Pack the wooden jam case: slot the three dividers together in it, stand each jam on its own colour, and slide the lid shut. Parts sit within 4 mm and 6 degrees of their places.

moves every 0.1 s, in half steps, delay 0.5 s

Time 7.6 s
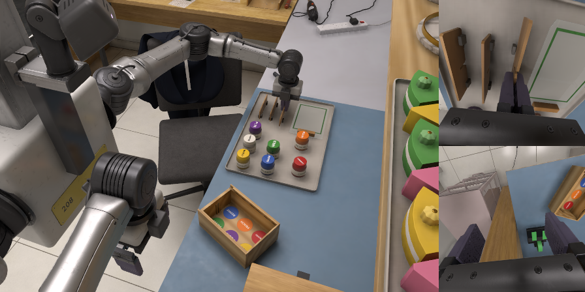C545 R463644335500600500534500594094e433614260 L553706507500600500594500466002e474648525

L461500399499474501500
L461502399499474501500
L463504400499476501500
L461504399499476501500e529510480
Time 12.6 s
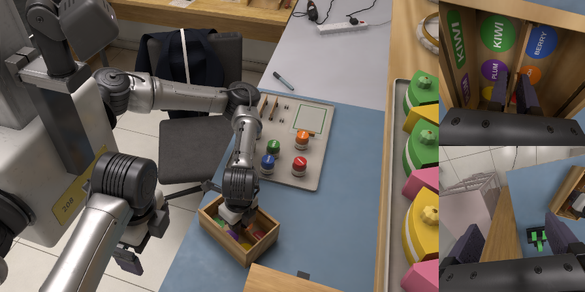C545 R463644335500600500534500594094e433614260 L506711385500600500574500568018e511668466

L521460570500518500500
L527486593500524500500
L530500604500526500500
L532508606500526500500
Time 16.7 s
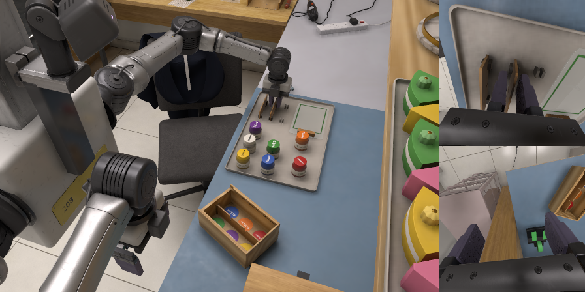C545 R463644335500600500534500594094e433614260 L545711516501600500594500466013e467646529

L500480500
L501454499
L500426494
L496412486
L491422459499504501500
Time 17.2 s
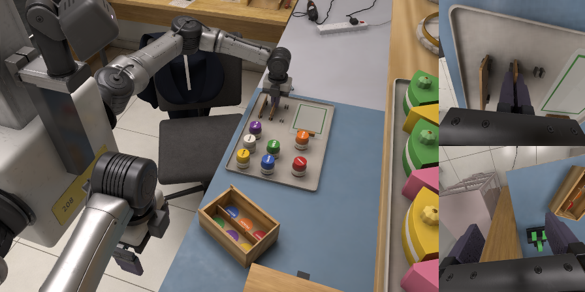C545 R463644335500600500534500594094e433614260 L545711516501600500594499466002e467646529

L485444430500508503500
L479472406501510501500
L475492395500512500500
L475500392497512500500e519502490
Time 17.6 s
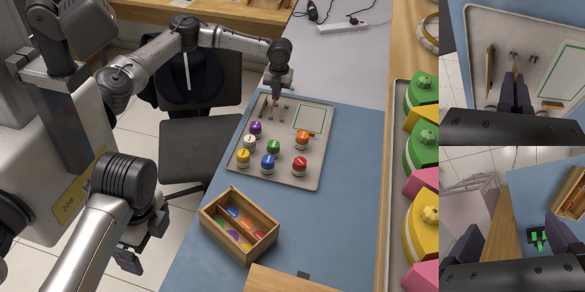C545 R463644335500600500534500594094e433614260 L545699515501600500594499466002e466644530

L477502394499512501500e528504487
L477502391499512501500e534510482
L477502391500510500500e538512478
L475502392500510500500
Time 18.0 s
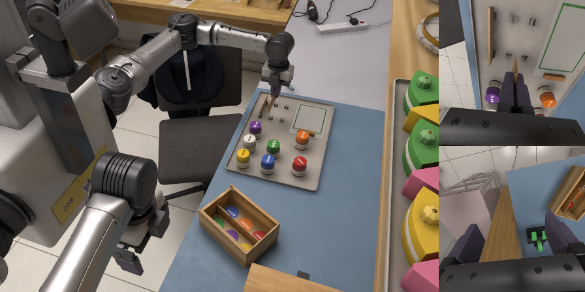C545 R463644335500600500534500594094e433614260 L542689499500600501592500461002e466642530

L477502394499512501500
L477502394499512501500
L475500392500510500500
L475502392500510500500
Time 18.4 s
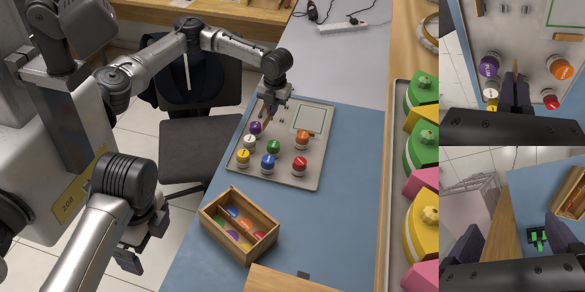C545 R463644335500600500534500594094e433614260 L536689476500600500588500453002e471644527

L475502392499512501500
L477500394497512500500e558514434
L477500394499512499500e558510429
L477502394500512500500
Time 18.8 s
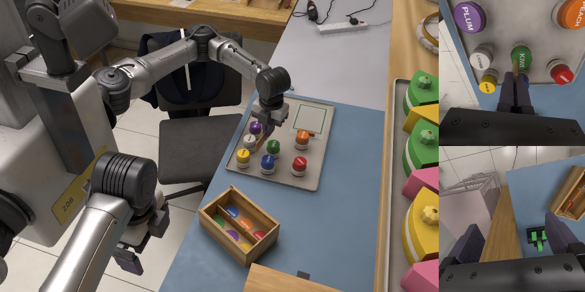C545 R463644335500600500534500594094e433614260 L532689455500600500584500446002e481647519

L475502392500510500500
L475502392500510500500
L474502394499512501500
L475500395499512501500
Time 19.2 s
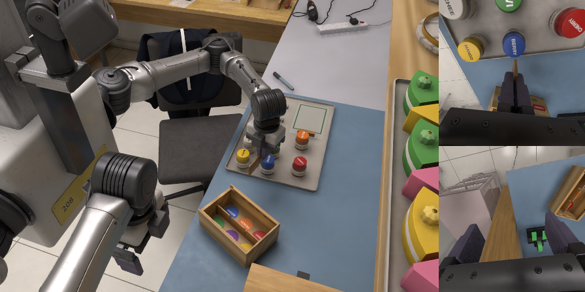C545 R463644335500600500534500594094e433614260 L526690429500600500579500439002e494651507

L477500399500510500500
L481500419500508500500
L488500444499506499500
L494500473
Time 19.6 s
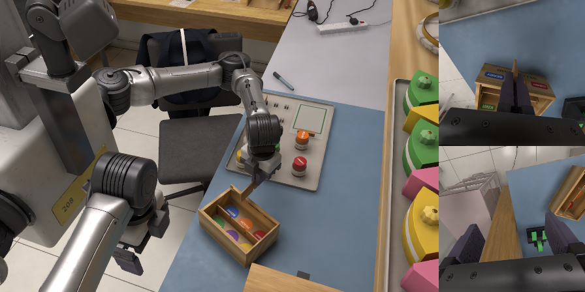C545 R463644335500600500534500594094e433614260 L520690406500600500574500432002e506654488

hold
hold
hold
L500516500
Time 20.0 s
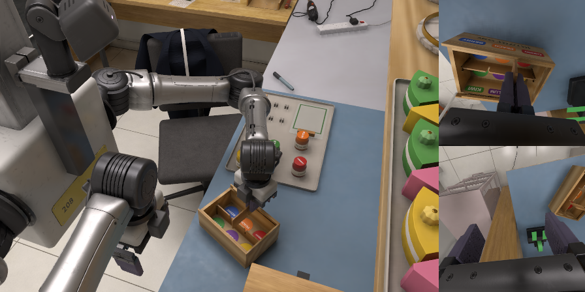C545 R463644335500600500534500594094e433614261 L516690387500600501569501427002e513657468

L500532500
L499542501e496514504
L499546501
L500542500
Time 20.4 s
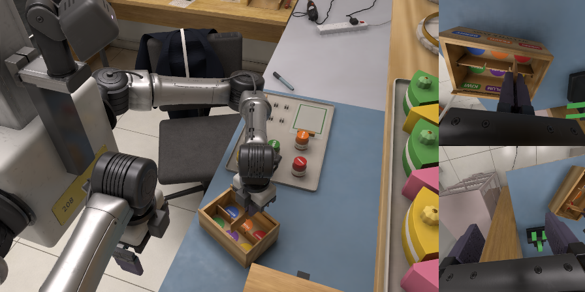C545 R463644335500600500534500594094e433614260 L515690384500600500568500427002e514657465

L500538500
L500536500
L500536500
L500536500
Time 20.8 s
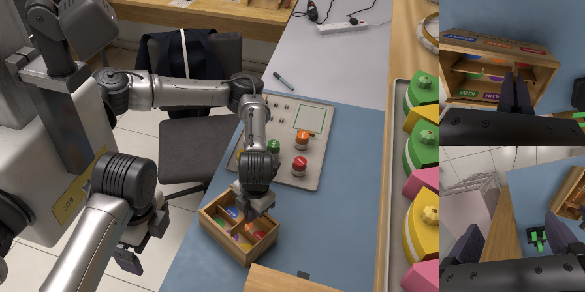C545 R463644335500600500534500594094e433614260 L515697384500600500568500427002e513659465

L500534500
L500522500
hold
hold
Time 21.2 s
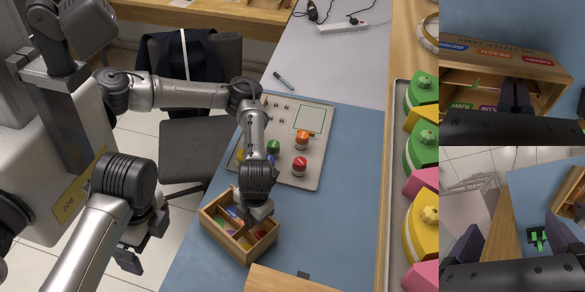C545 R463644335500600500534500594094e433614260 L515705384500600500568500427002e512663466

hold
L500502500501500501516
hold
hold
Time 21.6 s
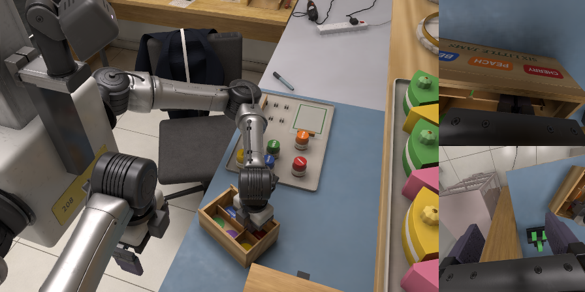C545 R463644335500600500534500594094e433614260 L515710384500600500568500427002e511666466

hold
hold
hold
L500488500
L500466500
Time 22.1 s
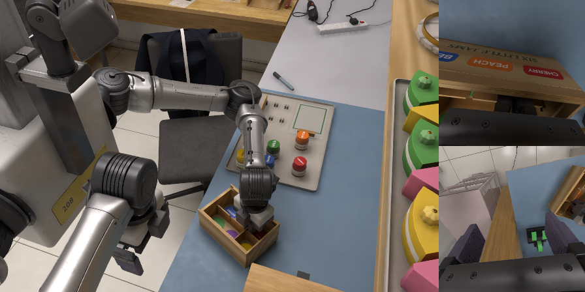C545 R463644335500600500534500594094e433614260 L515710384499600500568500427011e511666466

L500442503
L502422507
L504424528500498500500
L509446556500494500500
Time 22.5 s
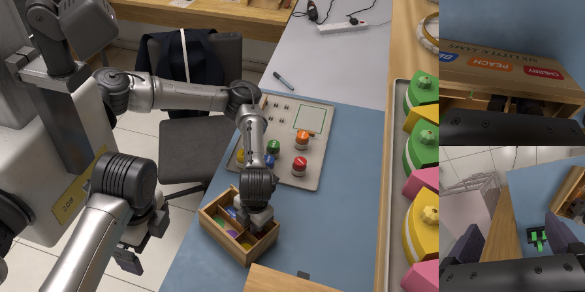C545 R463644335500600500534500594094e433614260 L515710384499600500568501427018e511666465

L512474586500490500500
L515494604500488500500
L515506610500488500500e458486602
L518508609500490500500e452482599
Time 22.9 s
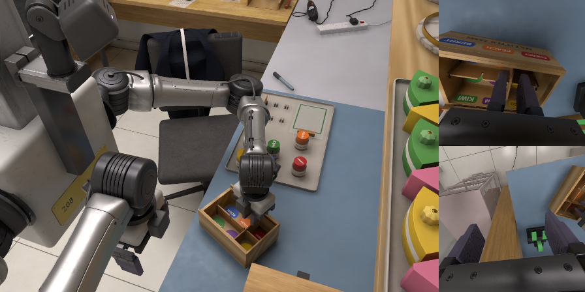C545 R463644335500600500534500594094e433614260 L516697385500600500568500427018e513661466

L518508609500490500500
L516506611501488501500
L516506608501488501500
L516508608500490500500
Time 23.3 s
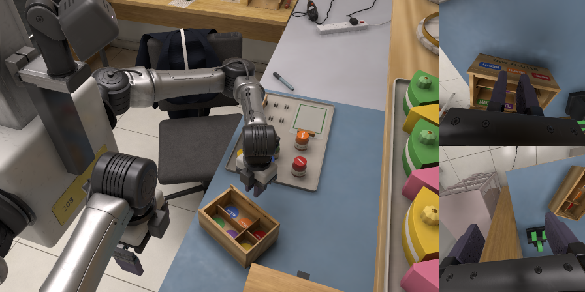C545 R463644335500600500534500594094e433614260 L518692404500600500573500432018e509657482

L518508609501490499500
L518506609501488499500
L518506609500488500500
L515508610500488500500
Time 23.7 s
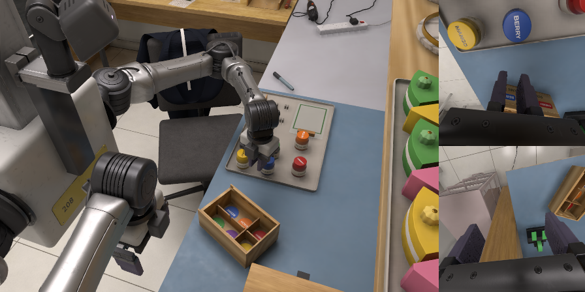C545 R463644335500600500534500594094e433614260 L522693428500600500579500438018e497653503

L516508608500488500500
L516508608500490500500
L518506609500490500500
L518506609501488499500
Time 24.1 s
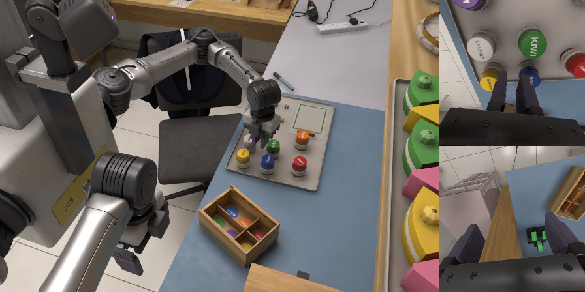C545 R463644335500600500534500594094e433614260 L525695449500600500583500444018e482649519

L518506609501488499500
L516508608501490501500
L516506608500490500500
L516506608501488499500
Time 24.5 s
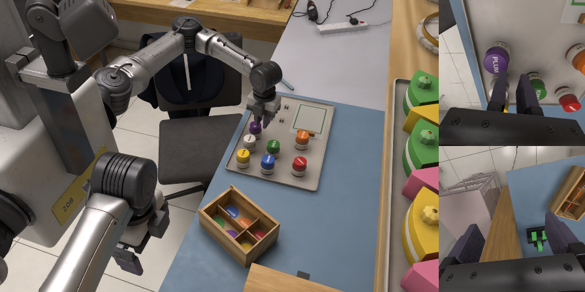C545 R463644335500600500534500594094e433614260 L529697476500600499588500452018e469644528

L514506595501490499500
L511506572500492500500
L507504541
L502502515
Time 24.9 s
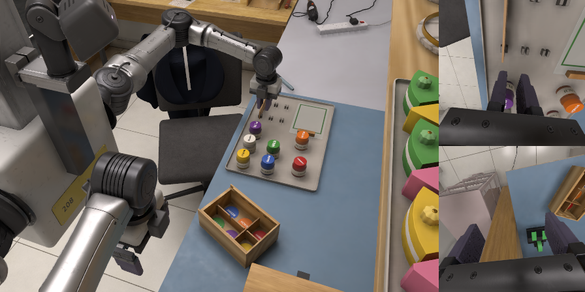C545 R463644335500600500534500594094e433614260 L533698500500600500591500460018e460640532

hold
L500500500
hold
L501506499
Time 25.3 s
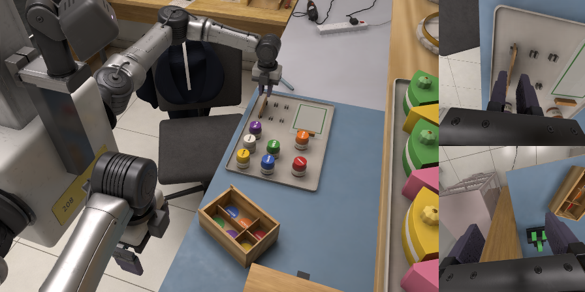C545 R463644335500600500534500594094e433614260 L536699519500600499594500466018e457639534

L500518497
L500532497
L499540499
L499540499
L500534500
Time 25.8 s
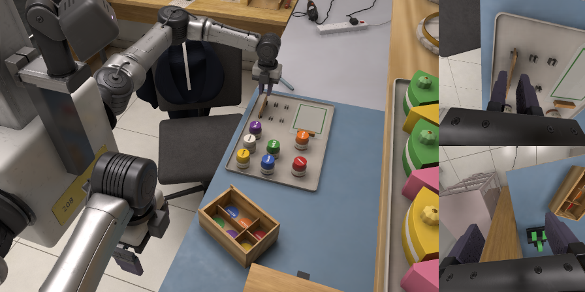C545 R463644335500600500534500594094e433614260 L536699520500600500594500466018e457639534

L500522500
L500510500
hold
hold
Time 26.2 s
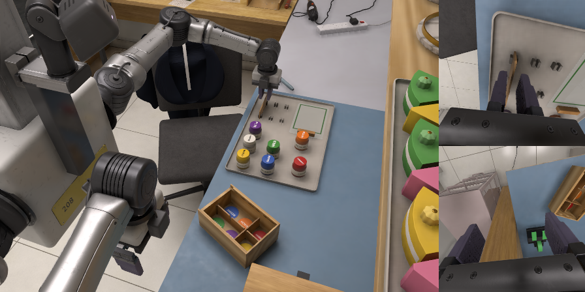C545 R463644335500600500534500594094e433614260 L536705519500600500594500466018e458640533

L500500500500500500482
hold
hold
hold
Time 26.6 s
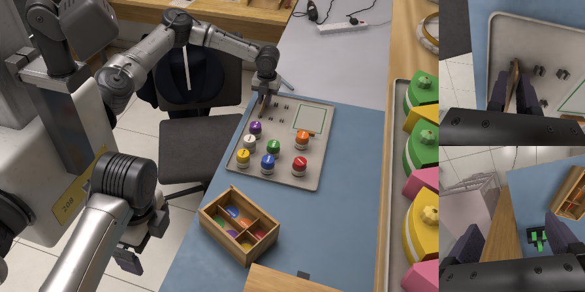C545 R463644335500600500534500594094e433614260 L536711519500600500594500466018e459641533

hold
hold
hold
hold
L500478500
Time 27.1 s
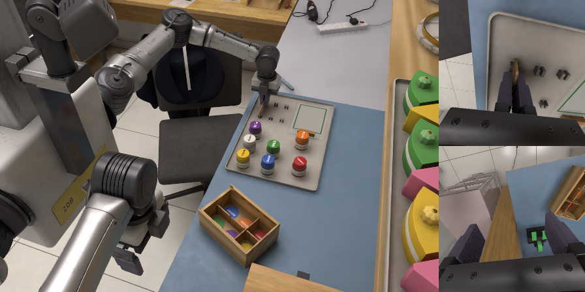C545 R463644335500600500534500594094e433614260 L536711519500600500594500466003e459641533

L501452499
L500424494
L496410483500502500500
L489422455501506501500
L481446425501508501500
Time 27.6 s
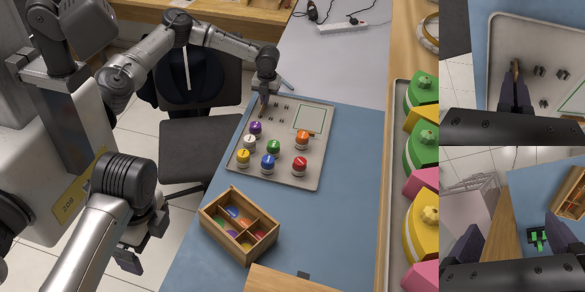C545 R463644335500600500534500594094e433614260 L536710519500600500594500466002e459641533

L477474402500510500500
L475494392499512501500
L474502388499514501500
L474504388499512501500
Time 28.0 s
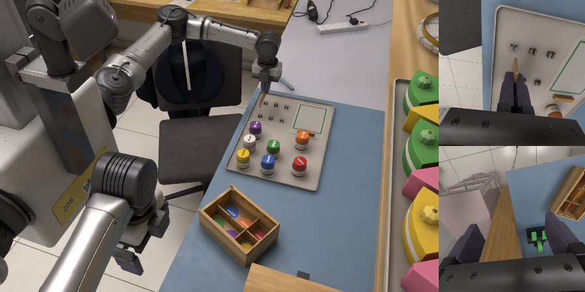C545 R463644335500600500534500594094e433614260 L535694516500600500594500465002e456638534

L474502388500512500500
L474502388500512500500
Re501500501 L472504390499512501500e551516473
L472502390497512500500
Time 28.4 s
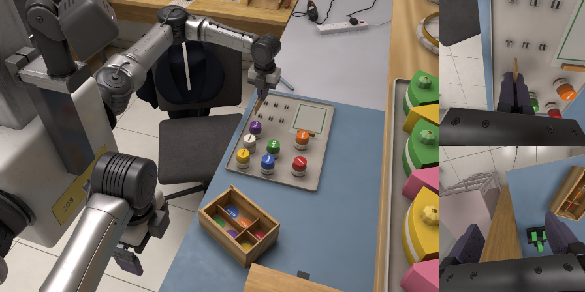C545 R463644335500600500534500594094e433614260 L530688495500600501591500458002e457638533

L475500390499512499500
L474504391499512501500
L474502388499512501500
L474502388500512500500
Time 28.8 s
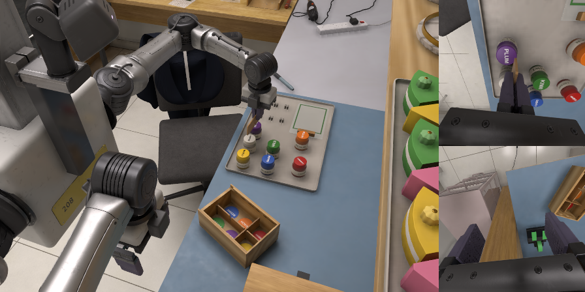C545 R463644335500600500534500594094e433614260 L524689471500600501586500450002e466643530

L475502390500512500500
L474502391499512501500e570518421
L474502391499512501500
L474500391500512500500
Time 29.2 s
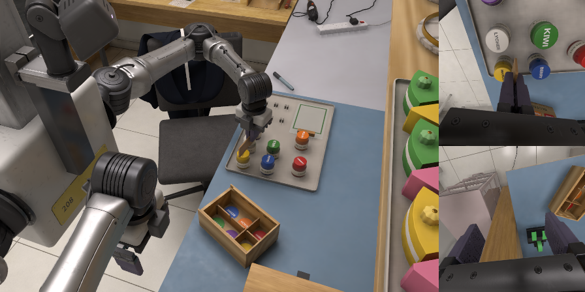C545 R463644335500600500534500594094e433614260 L518689447500600500581500442002e479647521

L472500390500512500500
L474502394500512500500
L479502415500510500500
L485502441500506500500
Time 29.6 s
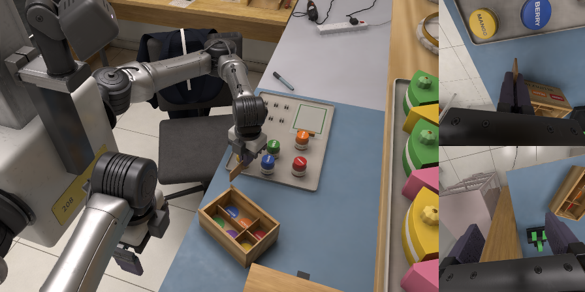C545 R463644335500600500534500594094e433614260 L513690423500600500576500435002e495653505

L493500472
L498500493497502500500
hold
L500500500500500500500
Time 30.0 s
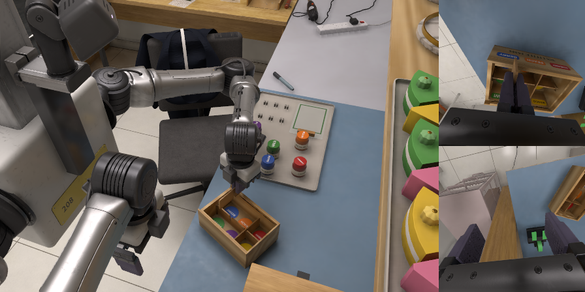C545 R463644335500600500534500594094e433614260 L507690400500600501570501428002e508657483

hold
L500502500
L500514500
L500530500
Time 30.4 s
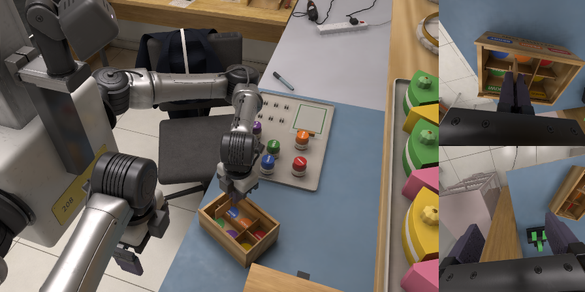C545 R463644335500600500534500594094e433614260 L506690394500600500568500427002e511658474

L500540500
L499546501
L499544501
L500538500
